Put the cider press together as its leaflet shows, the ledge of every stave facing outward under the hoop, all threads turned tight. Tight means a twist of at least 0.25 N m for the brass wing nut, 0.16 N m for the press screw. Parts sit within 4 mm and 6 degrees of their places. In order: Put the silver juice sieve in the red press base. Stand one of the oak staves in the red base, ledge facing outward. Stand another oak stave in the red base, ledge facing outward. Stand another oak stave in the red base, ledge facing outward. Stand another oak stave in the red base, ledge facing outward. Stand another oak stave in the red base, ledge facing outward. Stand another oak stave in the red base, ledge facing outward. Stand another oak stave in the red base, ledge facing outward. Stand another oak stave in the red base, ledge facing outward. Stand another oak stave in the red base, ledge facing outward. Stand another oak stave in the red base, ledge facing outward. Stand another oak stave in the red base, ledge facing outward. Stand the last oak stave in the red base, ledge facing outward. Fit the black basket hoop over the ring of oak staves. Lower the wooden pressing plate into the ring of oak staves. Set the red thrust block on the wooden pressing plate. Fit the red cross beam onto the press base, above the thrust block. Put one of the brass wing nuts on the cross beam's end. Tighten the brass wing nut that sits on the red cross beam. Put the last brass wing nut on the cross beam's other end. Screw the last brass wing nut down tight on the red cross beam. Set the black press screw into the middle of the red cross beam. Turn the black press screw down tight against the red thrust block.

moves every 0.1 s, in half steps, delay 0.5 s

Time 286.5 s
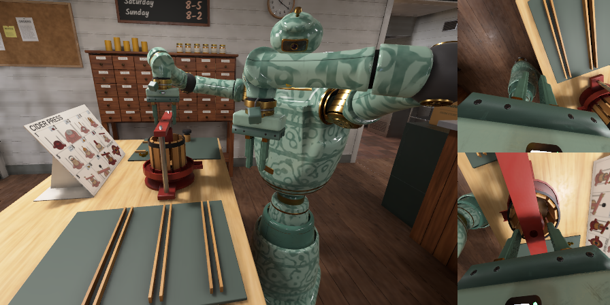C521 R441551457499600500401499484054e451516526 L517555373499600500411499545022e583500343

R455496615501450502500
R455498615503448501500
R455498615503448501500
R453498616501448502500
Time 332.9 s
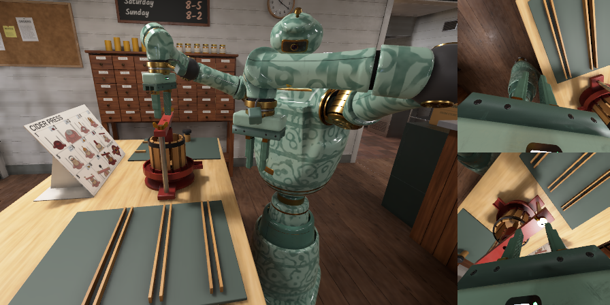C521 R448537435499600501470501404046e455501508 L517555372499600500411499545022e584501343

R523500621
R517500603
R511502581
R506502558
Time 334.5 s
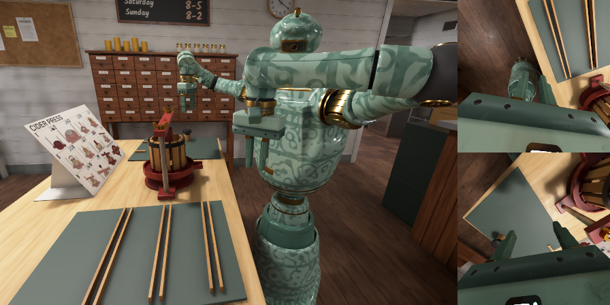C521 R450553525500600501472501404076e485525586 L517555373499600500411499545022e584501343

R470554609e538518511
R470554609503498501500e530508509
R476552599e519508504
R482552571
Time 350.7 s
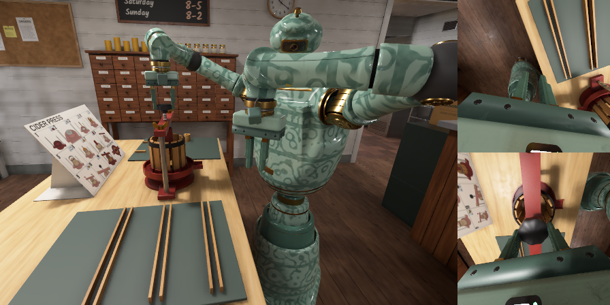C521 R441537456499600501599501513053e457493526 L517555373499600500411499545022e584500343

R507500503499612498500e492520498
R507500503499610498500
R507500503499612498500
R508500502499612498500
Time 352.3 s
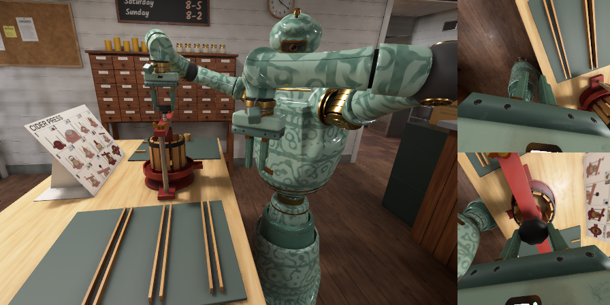C521 R441538457500600501401500517053e453505525 L517555373499600500411499545022e584500343

R501498502500474500500
R501498502500426500500e502494503
R500498500500396500500
R500500500500388500500
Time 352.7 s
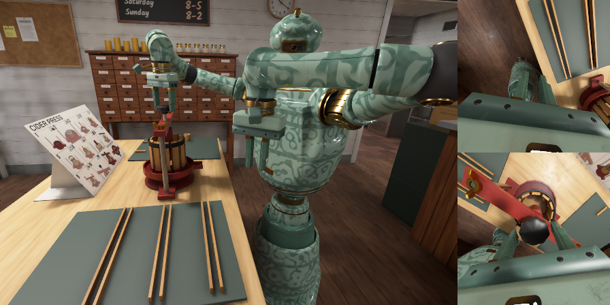C521 R441538457500600501415499553068e452507524 L517555373499600500411499545022e584500343

R502498499500386500500
R503498501500386500500
R501498502498386501500
R501498502498386501500
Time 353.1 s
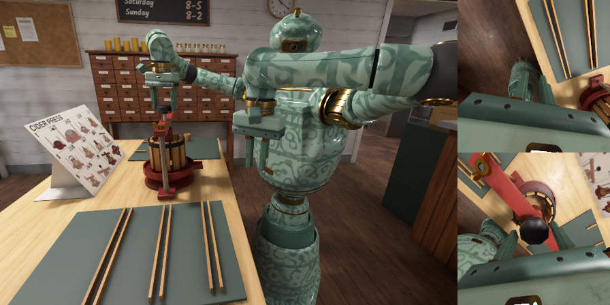C521 R441538457500600501400500498068e452506525 L517555373499600500411499545022e584500343

R501500502500386500500
R500498500500388500500
R500498500500386500500
R502498499500386500500
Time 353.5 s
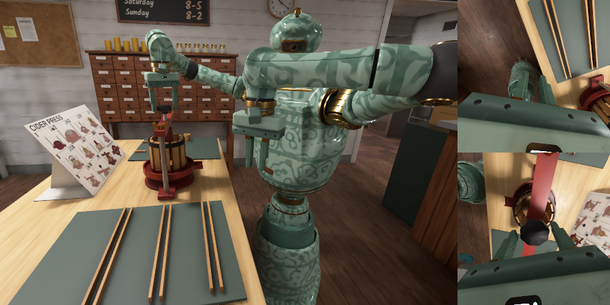C521 R441538457500600501430500429068e454501526 L517555373499600500411499545022e584500343

R503500501498388501500
R501498502498386501500
R501498502500386500500
R500498500500386500500
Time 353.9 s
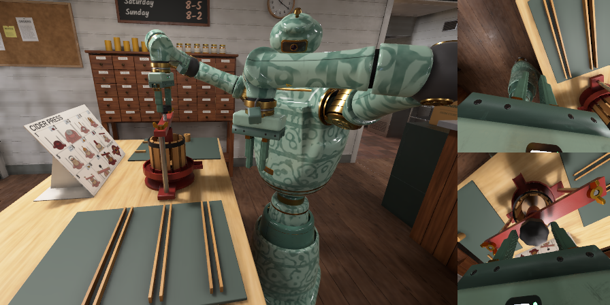C521 R441538457500600501510501400068e455498526 L517555373499600500411499545022e583500343

R500500500500388500500
R502498499500386500500
R503498501498386501500
R501500502500386500500
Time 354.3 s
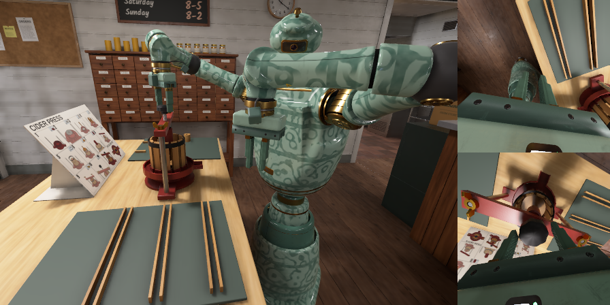C521 R441538457500600501583501444068e456495527 L517555373499600500411499545022e584500343

R501500502500386500500
R500498500500388500500
R500498500500386500500
R500498500500386500500
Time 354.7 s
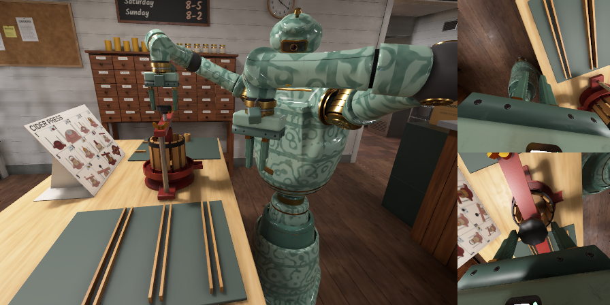C521 R441538457500600501596500527068e457493527 L517555373499600500411499545022e584500343

R501500502500388500500
R501500502500386500500
R503498501500412500500
R502498499500460500500
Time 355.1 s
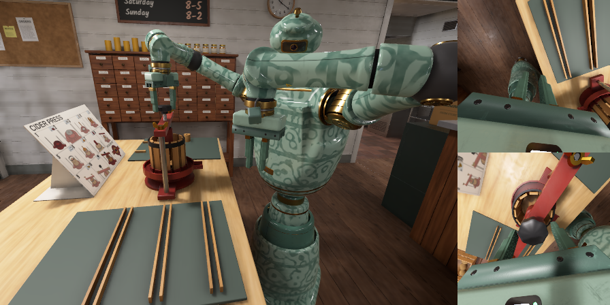C521 R441538457500600501541499591068e458491527 L517555373499600500411499545022e584500343

R500498500
hold
hold
R501500502500500500460
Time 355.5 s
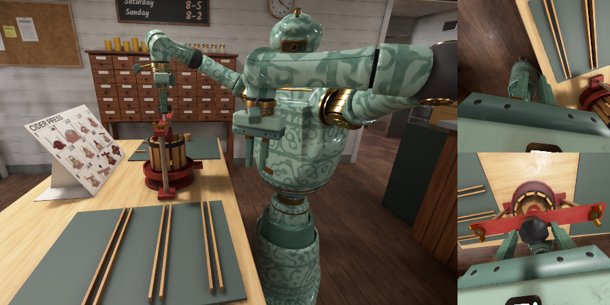C521 R441538457500600501464499593068e459490527 L517555373499600500411499545022e584500343

R501500502500500500460
R502500499500500500460
R502500499500500500490
R502500499500526500490
R502500499500572500490
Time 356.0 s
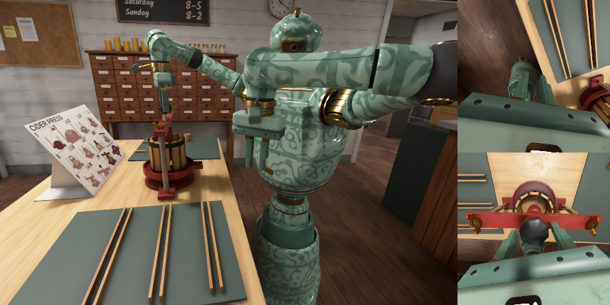C521 R441538457500600501460499592065e459490527 L517555373499600500411499545022e583500343

R502500499500604500500
R502500499500612500500
R503500501500614500500
R503500501500614500500
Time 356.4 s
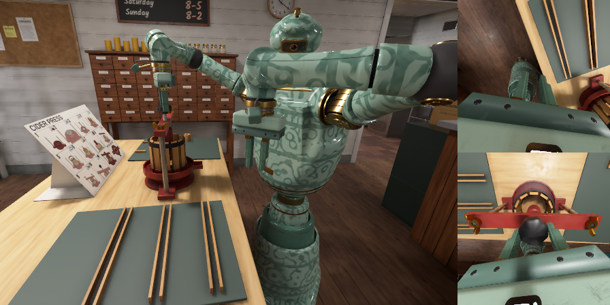C521 R441538457500600501467499595053e459490527 L517555373499600500411499545022e583500343

R503500501500614500500
R503500501500614500500
R504500502500614500500
R504500502500612500500
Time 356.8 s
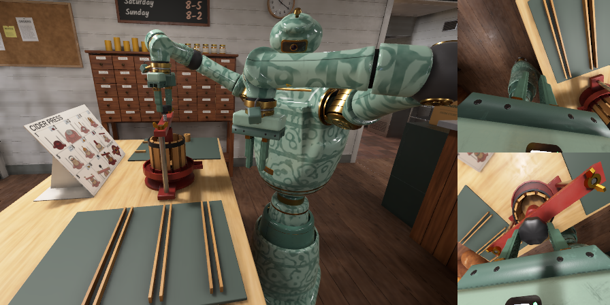C521 R441538457500600501547500588053e458491527 L517555373499600500411499545022e584500343

R504500502500614500500
R504500502500614500500
R504500502500614500500
R505500504500614500500
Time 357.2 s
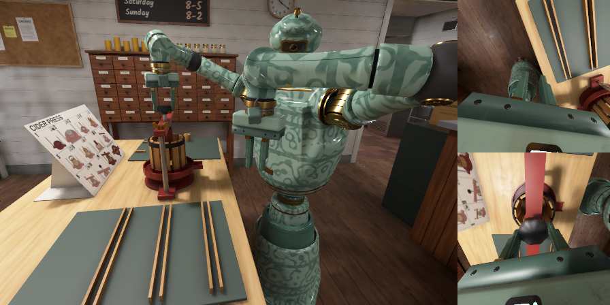C521 R441539456499600501598500520053e457493527 L517555373499600500411499545022e584500343

R507500503500614500500
R507500503500614500500
R507500503500614500500
R506500501500614500500
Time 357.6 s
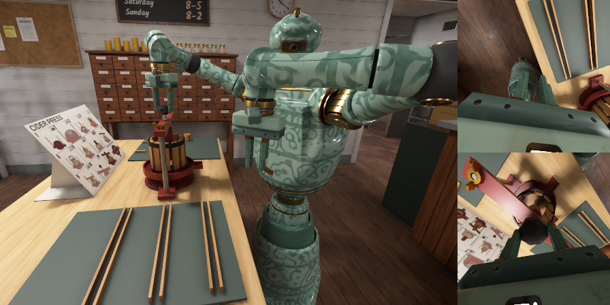C521 R440539457499600501571501430053e456495526 L517555373499600500411499545022e584500343

R507500500499614498500e492522498
R507500500499614498500
R507500500499614498500
R507500500499614498500
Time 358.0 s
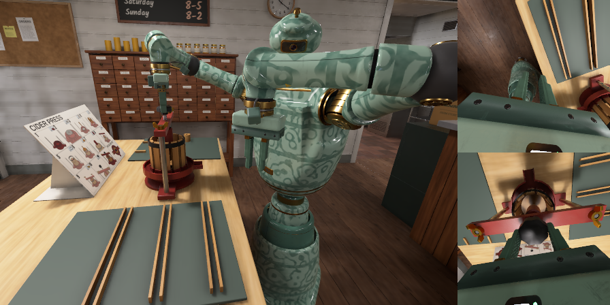C521 R440539457499600501503501400053e455498526 L517555373499600500411499545022e583500343

R506500498500614500500
R504500500498612501500
R504500500498612501500
R503500498498614501500
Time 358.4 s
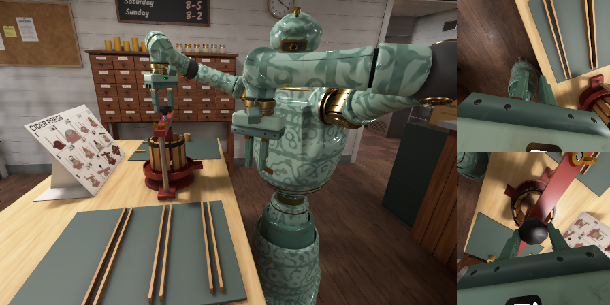C521 R440539457499600501425500434053e454502526 L517555373499600500411499545022e583500343

R503500498498588501515
R502500499498542501500
R502500499
hold
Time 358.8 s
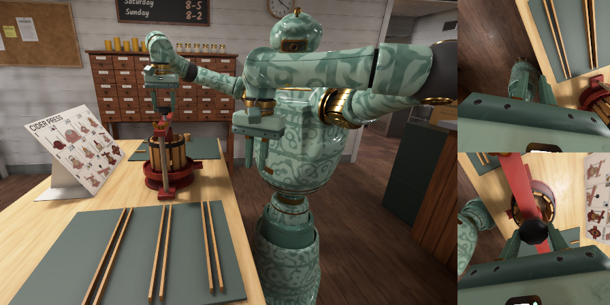C521 R441539457500600501401499515053e453506525 L517555373499600500411499545022e584500343

R501498502500474500500
R501498502500428500500
R501498502500398500500
R500498500500388500500
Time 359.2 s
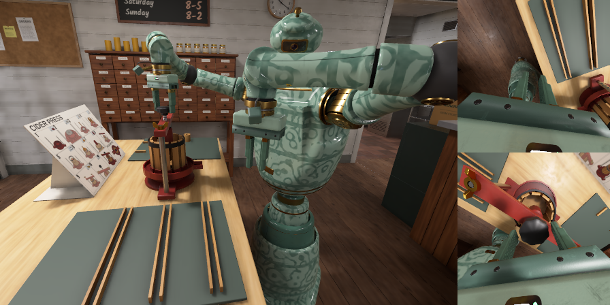C521 R441539457499600501415499553068e452508524 L517555373499600500411499545022e584500343

R500498500500388500500
R503500501500388500500
R503500501500388500500
R500498500500388500500
